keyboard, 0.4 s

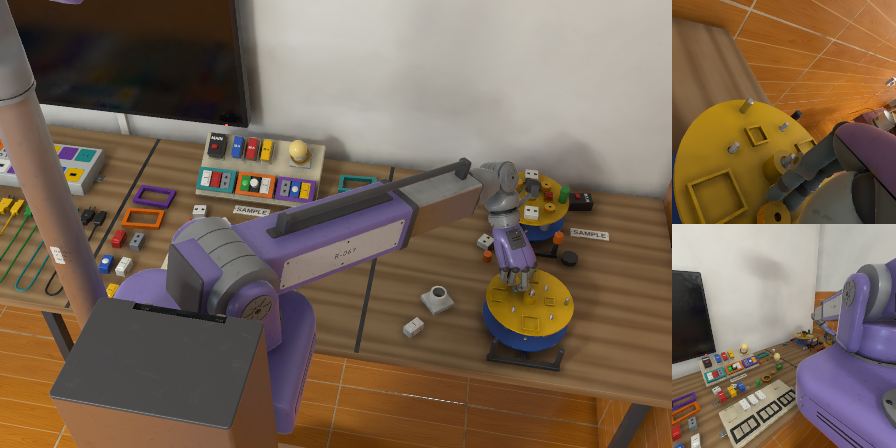R 377 1212 1002, 0 100 0, 36 0 -93, 22, tips 15 28 122, 23 63 123, 6 67 123, -9 31 78, -18 33 70. Base. Camera 1312, 0 72 69, 100 0 0

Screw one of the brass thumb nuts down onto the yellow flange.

> r1 e3 x1 thumb 0 -2 0 index 0 4 0 middle 0 -6 0
